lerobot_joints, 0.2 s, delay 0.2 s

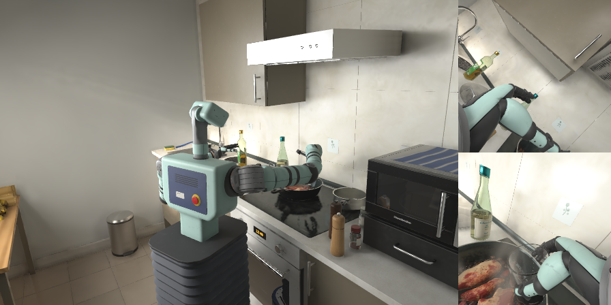R joints 76 38 -51 52 83 -55 53, 727 -159 164, 13 42 -90, 99 -8 11, 57, tips 13 4 105, 17 74 107, 3 73 105. L joints 17 35 3 124 55 -35 102, 511 210 297, 43 -89 17, -89 -44 -7, 81, tips 13 10 103, 18 -89 104, 3 -89 105. Torso joints 302. Base. Camera -864 -907 741, 74 63 -26, 63 -77 -5
{"right_j1.pos": 76.1, "right_j2.pos": 38.0, "right_j3.pos": -50.7, "right_j4.pos": 52.1, "right_j5.pos": 83.3, "right_j6.pos": -55.1, "right_j7.pos": 52.6, "right_grip.pos": 71, "right_thumb_x.pos": 13.5, "right_thumb_y.pos": 3.6, "right_thumb_z.pos": 105.0, "right_index_x.pos": 17.3, "right_index_y.pos": 74.1, "right_index_z.pos": 106.7, "right_middle_x.pos": 3.0, "right_middle_y.pos": 72.9, "right_middle_z.pos": 105.3, "left_j1.pos": 16.9, "left_j2.pos": 34.9, "left_j3.pos": 3.1, "left_j4.pos": 123.7, "left_j5.pos": 54.9, "left_j6.pos": -34.8, "left_j7.pos": 101.5, "left_grip.pos": 100, "left_thumb_x.pos": 12.7, "left_thumb_y.pos": 10.3, "left_thumb_z.pos": 103.3, "left_index_x.pos": 17.8, "left_index_y.pos": -89.0, "left_index_z.pos": 104.3, "left_middle_x.pos": 3.4, "left_middle_y.pos": -89.5, "left_middle_z.pos": 105.3, "t1.pos": 302.1, "forward.pos": 0.0, "left.pos": 0.0, "turn_left.pos": 0.0}

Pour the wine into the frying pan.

{"right_j1.pos": 72.8, "right_j2.pos": 42.5, "right_j3.pos": -40.9, "right_j4.pos": 55.4, "right_j5.pos": 102.0, "right_j6.pos": -60.0, "right_j7.pos": 46.5, "right_grip.pos": 52, "right_thumb_x.pos": 14.0, "right_thumb_y.pos": 30.8, "right_thumb_z.pos": 102.0, "right_index_x.pos": 17.3, "right_index_y.pos": 63.5, "right_index_z.pos": 106.9, "right_middle_x.pos": 3.4, "right_middle_y.pos": 60.0, "right_middle_z.pos": 103.2, "left_j1.pos": 16.9, "left_j2.pos": 34.9, "left_j3.pos": 3.1, "left_j4.pos": 123.8, "left_j5.pos": 54.9, "left_j6.pos": -34.8, "left_j7.pos": 101.5, "left_grip.pos": 100, "left_thumb_x.pos": 12.7, "left_thumb_y.pos": 10.3, "left_thumb_z.pos": 103.3, "left_index_x.pos": 17.8, "left_index_y.pos": -89.0, "left_index_z.pos": 104.3, "left_middle_x.pos": 3.4, "left_middle_y.pos": -89.5, "left_middle_z.pos": 105.3, "t1.pos": 302.2, "forward.pos": -0.1, "left.pos": -0.2, "turn_left.pos": 0.0}
